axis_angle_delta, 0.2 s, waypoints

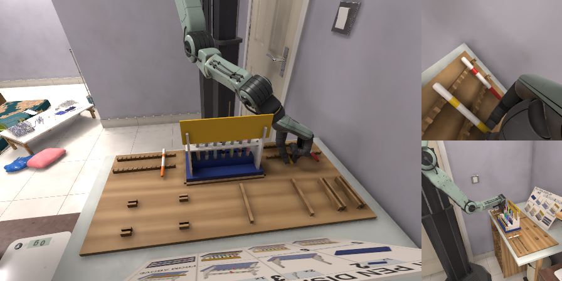R -10 635 37, 8 26 -96, -88 47 5, 0, tips 20 43 149, 22 68 150, 8 52 88, -13 48 78. Base. Camera 453 913 489, -39 -68 -62, -86 51 -1

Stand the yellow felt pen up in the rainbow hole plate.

position: 0.5 -0.6 3.8; rotation: 0.59 -0.72 -0.37 5.8; thumb: 0.0 1.0 -0.3; index: 0.1 -0.9 -0.2; middle: 0.0 0.0 -0.6; ring: 0.0 0.0 -0.5
base: 0.0 0.0 0.0
